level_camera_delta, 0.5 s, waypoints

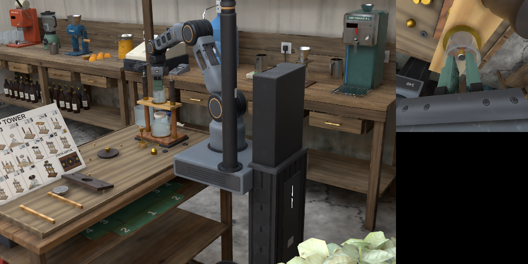R -203 561 2154, -2 100 1, -1 -1 100, 14. Base. Camera 833, -1 34 94, 100 4 0

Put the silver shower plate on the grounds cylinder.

R480479468500497500539 B500500500
